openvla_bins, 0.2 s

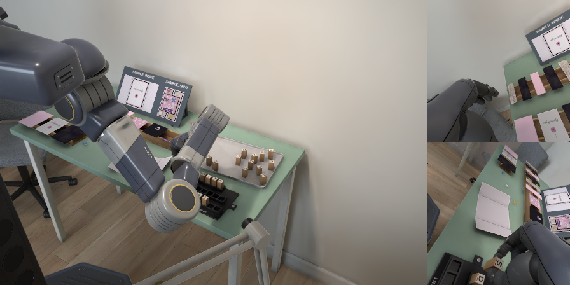R -95 72 1157, 1 82 58, -75 -38 54, 3, tips 15 34 124, 16 60 125, 6 45 62, -10 43 56, -22 41 51. L -679 -303 1274, 0 82 57, -30 54 -78, 96, tips 15 12 123, 21 -106 124, 4 -106 125, -13 -107 122, -28 -104 102. Base. Camera 801, 0 -82 -57

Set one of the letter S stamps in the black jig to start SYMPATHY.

120 143 118 128 114 119 0 128 128 128 128 128 128 128 128 128 128 128 128 128 128 128 128 128 128 128 128 128 255 128 128 128 128 128 128 128 128 128 128 128 128 128 128 128 128 128 128
